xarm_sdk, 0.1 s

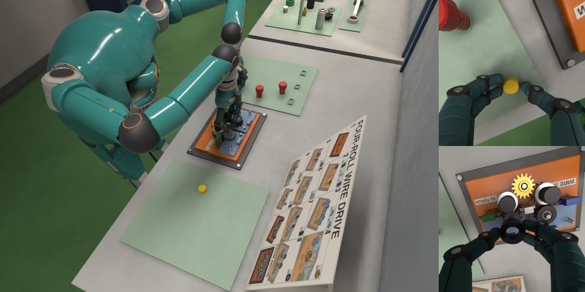R 474 -33 94, 0 0 -100, 15 99 0, 30, tips 0 -24 145, 12 23 146, -12 23 146. L 386 217 17, -1 0 -100, -58 -82 0, 26, tips 0 22 145, 12 -21 146, -12 -21 147. Base. Camera 768 -661 786, -31 57 -76, 91 41 -6
right.set_servo_cartesian([474.4, -32.8, 94.3, 179.9, 0.0, 171.1])
right.set_gripper_position(201)
right.move_thumb(0.0, -24.1, 145.0)
right.move_index(11.5, 22.9, 146.2)
right.move_middle(-11.5, 22.9, 146.3)
left.set_servo_cartesian([385.6, 216.6, 17.0, -180.0, 0.5, -35.2])
left.set_gripper_position(174)
left.move_thumb(0.0, 21.7, 145.5)
left.move_index(11.5, -21.4, 146.4)
left.move_middle(-11.5, -21.1, 146.5)
base.move(0.0, 0.0, 0.0)

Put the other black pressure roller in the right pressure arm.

right.set_servo_cartesian([474.9, -32.8, 83.8, 179.9, -0.1, 171.1])
right.set_gripper_position(101)
right.move_thumb(0.0, -12.0, 141.4)
right.move_index(11.5, 13.8, 143.5)
right.move_middle(-11.5, 13.8, 143.7)
left.set_servo_cartesian([385.6, 216.7, 16.9, -180.0, 0.5, -35.2])
left.set_gripper_position(177)
left.move_index(11.5, -20.9, 146.9)
left.move_middle(-11.5, -21.1, 146.7)
base.move(0.0, -0.2, 0.0)
